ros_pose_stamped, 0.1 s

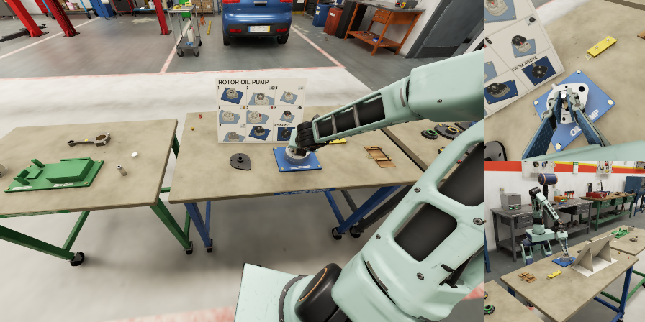R 584 23 89, 67 -7 -74, -11 -99 0, 13. Base. Head 12 48. Camera -3 151 600, 65 14 -74, 21 -98 0
pose: {position: {x: 0.5838, y: 0.0234, z: 0.0891}, orientation: {x: 0.932, y: -0.054, z: 0.358, w: 0.019}}
gripper: {position: 0.0129}
base: {forward: 0.0000, left: 0.0000, turn_left: 0.000}
head: {pan: 0.208, tilt: 0.837}

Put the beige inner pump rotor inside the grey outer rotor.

gripper: {position: 0.0281}
head: {pan: 0.206, tilt: 0.836}
